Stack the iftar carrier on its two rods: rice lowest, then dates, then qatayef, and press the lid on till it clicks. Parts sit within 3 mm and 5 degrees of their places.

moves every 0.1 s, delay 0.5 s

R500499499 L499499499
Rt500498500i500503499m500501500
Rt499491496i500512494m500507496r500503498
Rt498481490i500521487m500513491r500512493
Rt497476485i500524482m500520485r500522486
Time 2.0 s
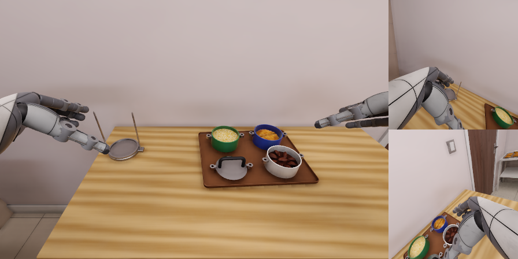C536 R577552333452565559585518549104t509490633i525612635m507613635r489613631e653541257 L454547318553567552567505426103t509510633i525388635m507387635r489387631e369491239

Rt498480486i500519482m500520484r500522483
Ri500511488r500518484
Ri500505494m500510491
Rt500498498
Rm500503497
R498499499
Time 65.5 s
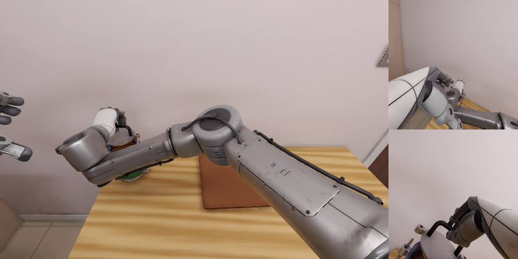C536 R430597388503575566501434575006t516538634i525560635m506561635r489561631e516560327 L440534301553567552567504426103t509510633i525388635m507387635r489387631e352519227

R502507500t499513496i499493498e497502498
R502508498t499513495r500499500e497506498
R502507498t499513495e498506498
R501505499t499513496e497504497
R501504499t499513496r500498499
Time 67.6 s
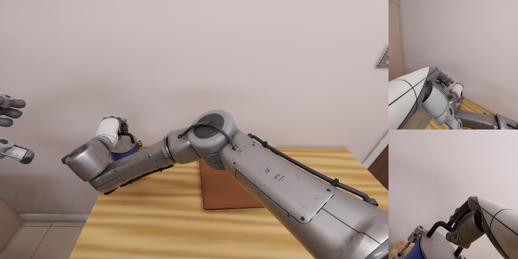C536 R430606388504575566499434575010t516535634i525562636m506562635r489562631e514562326 L440535301553567552567504426103t509510633i525388635m507387635r489387631e352520227

R500498501483500501500e495486499
R501499501483500501500e495487498
R501500502483501501500e493488496
R500499502483501501500
R500500501483500501500e488495493 Le500502499
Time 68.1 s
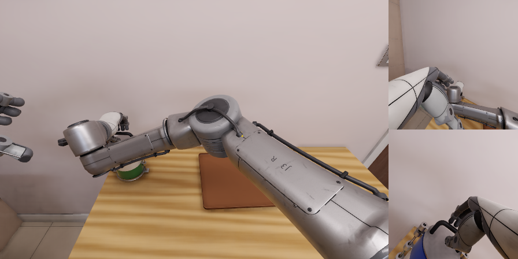C536 R429606388503591542501458591032t514525634i525574636m506574635r489574631e515554327 L440534301553567552567504426103t509510633i525388635m507387635r489387631e352519227

R500501501485500502500e487493492
R501505500491501501500
R502511499
R502512498500500500500
R502509499
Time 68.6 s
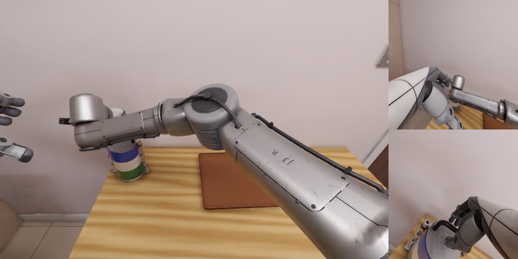C536 R429607389501599511503489599034t514525634i525576636m506576635r489576631e512548325 L440535301553567552567504426103t509510633i525388635m507387635r489387631e352519227

R501506499 L502499499
R501504499
hold
R501504499
hold
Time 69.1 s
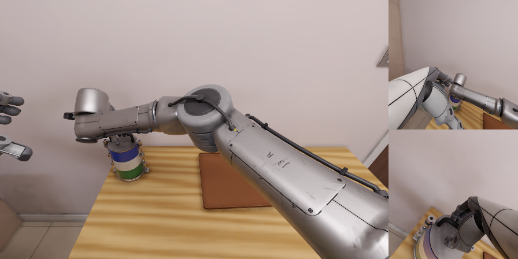C536 R429612388500600500503500600034t514525634i525576636m506576635r489576631e509547323 L441534301553567552567504426103t509510633i525388635m507387635r489387631e353519227

Rt500501500
hold
R501508499
R501511499
R501514498
R501516498t500502500
hold
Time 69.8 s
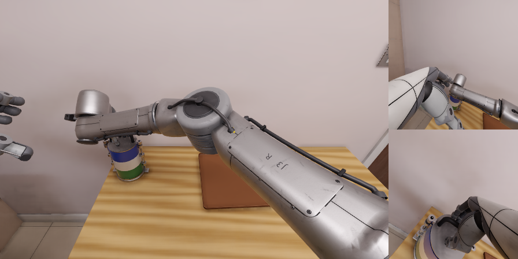C536 R428612389500600500503500600034t514525634i525576636m506576635r489576631e508549324 L440534302553567552567505426103t509510633i525388635m507387635r489387631e352519228

hold
R501504499m500501501r500501500
R501491499t499494501i500506501m500507501r500507501
R501472498501500500500t497482501i500518501m500516501r500518501e501479501
R501454495504500500500t496475500i500526500m500525500r500521501
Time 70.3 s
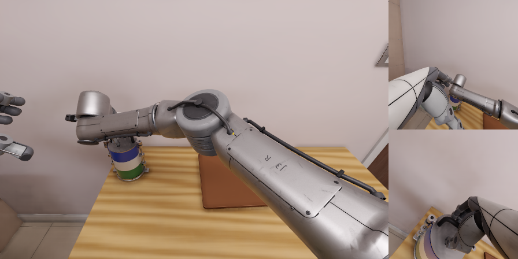C536 R428613390500600500503500600034t514525634i525576635m506576635r489576631e508550325 L440534302553567552567505426103t509510633i525388635m507387635r489387631e352519229

R502453488510500500500t497479499i500521499m500521499r500518500
R502465481515500500500m500512499r500512499
R501477476518500499500
R500485472518500499500
R500491470518500499500
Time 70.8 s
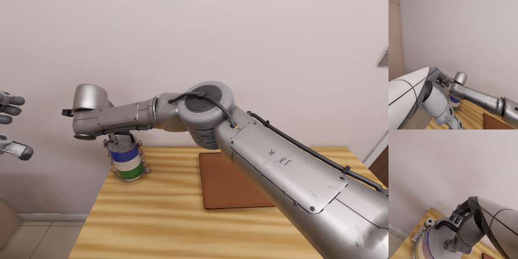C537 R429606388500600501503499600057t513514635i525588637m506587636r489588632e510546323 L440534302554567552567504426103t509510633i525388635m507387635r489387631e353519227

R500493468518500499500e493490494
R500494468518500499500e488490491
R500494469518500499500
R500495471519500500500
R501496476519500500500e484510493
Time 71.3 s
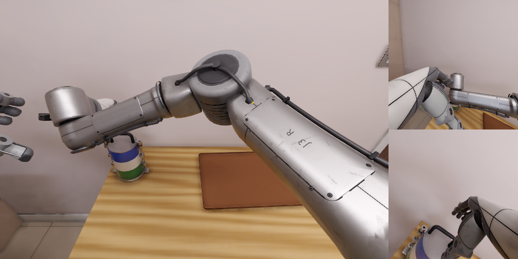C536 R428591379501596529503471596089t510498634i525604636m506604635r489604632e515533325 L440534302553567552567504426103t509510633i525388635m507387635r489387631e352519227

R501498480518501499500e486518495
R501500484517501499500
R500500490511501499500
hold
R501499499501500500500
